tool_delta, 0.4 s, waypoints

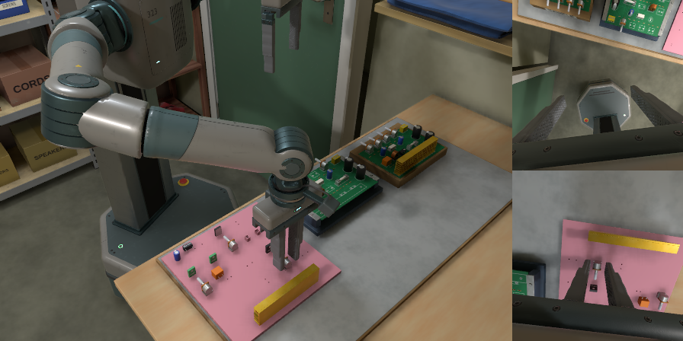R 43 705 582, 0 100 0, -77 0 -64, 29. L 52 488 1033, 0 100 0, -47 0 -88, 128. Base. Camera 753, -2 64 77, 100 2 0

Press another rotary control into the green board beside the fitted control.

R499499513500500500500 L500500500 B500500500
